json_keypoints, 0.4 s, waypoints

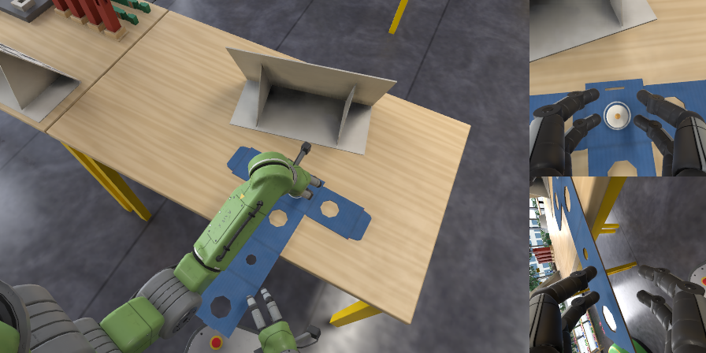R 256 -12 3, 60 54 -59, -44 -39 -81, 50, tips 18 -33 147, 18 33 146, -18 33 146, -18 -33 146. L 584 -15 66, 50 -19 -84, -36 -93 0, 45, tips 18 31 146, 18 -31 147, -18 -30 147, -18 29 146. Base. Camera 165 -45 851, 44 14 -89, 30 -95 1
{"right": {"points": [184.1, -76.9, 73.6, 271.6, 1.6, 31.1, 241.1, -26.0, -25.3], "thumb": [18.4, -33.0, 147.1], "index": [18.4, 32.8, 146.4], "middle": [-18.4, 32.8, 146.4], "ring": [-18.4, -32.8, 146.3]}, "left": {"points": [523.4, 8.4, 166.7, 571.9, -45.2, 65.5, 595.6, 15.8, 65.6], "thumb": [18.4, 30.6, 146.2], "index": [18.4, -30.8, 146.8], "middle": [-18.4, -29.6, 146.5], "ring": [-18.4, 29.4, 146.4]}, "base": [0.0, 0.0, 0.000]}

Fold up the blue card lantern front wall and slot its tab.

{"right": {"points": [188.1, -52.6, 74.1, 276.4, 25.1, 31.6, 245.5, -2.2, -24.9], "index": [18.4, 33.0, 146.4], "middle": [-18.4, 33.0, 146.4], "ring": [-18.4, -33.0, 146.4]}, "left": {"points": [541.7, 81.7, 180.5, 566.7, 7.4, 83.9, 613.0, 53.4, 82.6], "thumb": [18.4, 30.7, 146.2], "index": [18.4, -30.9, 146.7], "middle": [-18.4, -30.7, 146.8], "ring": [-18.4, 30.7, 146.8]}, "base": [0.0, 0.2, 0.000]}
